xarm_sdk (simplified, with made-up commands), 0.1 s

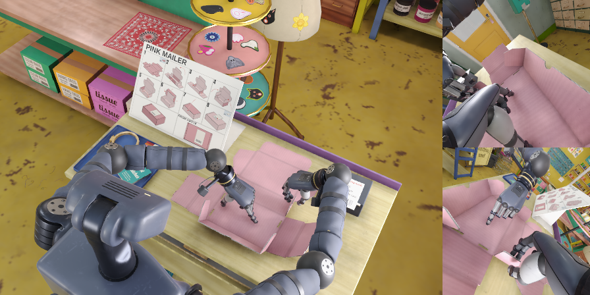R 646 -138 919, 1 0 -100, -4 100 0, 17, tips 15 31 124, 24 63 126, 6 63 126, -10 40 67, -21 39 60. L 529 -1 871, 1 1 -100, -6 100 0, 75, tips 15 15 121, 15 -107 123, 6 -44 74, -10 -41 66, -21 -39 59. Base. Camera -199 -405 2190, 54 35 -76, 56 -83 1
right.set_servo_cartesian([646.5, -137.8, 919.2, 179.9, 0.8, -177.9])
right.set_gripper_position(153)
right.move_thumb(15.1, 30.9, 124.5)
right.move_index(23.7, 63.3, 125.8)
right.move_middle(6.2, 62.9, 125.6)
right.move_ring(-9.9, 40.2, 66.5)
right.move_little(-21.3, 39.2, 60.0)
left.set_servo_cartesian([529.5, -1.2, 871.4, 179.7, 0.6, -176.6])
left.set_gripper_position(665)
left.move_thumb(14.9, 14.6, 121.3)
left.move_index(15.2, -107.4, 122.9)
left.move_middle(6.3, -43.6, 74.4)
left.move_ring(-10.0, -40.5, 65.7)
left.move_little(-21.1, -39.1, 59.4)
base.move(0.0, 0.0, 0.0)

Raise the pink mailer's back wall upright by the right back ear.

right.set_servo_cartesian([650.0, -138.3, 916.2, 179.8, 0.6, -177.9])
right.set_gripper_position(65)
right.move_thumb(15.1, 35.9, 124.5)
right.move_index(23.6, 57.3, 125.8)
right.move_middle(6.2, 56.9, 125.6)
right.move_ring(-9.9, 40.2, 65.9)
right.move_little(-21.4, 39.2, 59.6)
left.set_servo_cartesian([529.2, 0.1, 850.3, 179.9, 0.0, -176.7])
left.set_gripper_position(531)
left.move_thumb(14.0, 7.5, 122.7)
left.move_index(15.2, -112.0, 120.4)
left.move_middle(6.3, -43.7, 74.8)
left.move_little(-21.6, -39.1, 59.5)
